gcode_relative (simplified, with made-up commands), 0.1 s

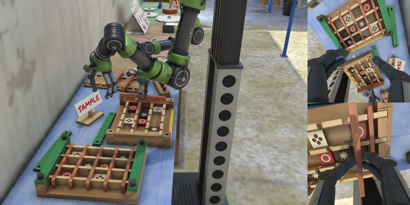R 285 -14 128, -1 -7 -100, -20 -98 7, 6, tips 0 -12 143, 12 11 146, -12 11 146. L 440 390 350, 3 2 -100, 76 -64 1, 59, tips 0 39 146, 12 -38 147, -12 -38 147. Base. Camera 287 1548 914, -3 -88 -47, -100 3 1

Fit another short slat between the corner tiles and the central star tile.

T1 G91 G1 X-1.3 Y2.3 Z-4.0 A0.0 B-0.1 C0.4 S0.0
T2 G91 G1 X0.0 Y0.0 Z0.0 A0.0 B0.0 C0.0 S59.7
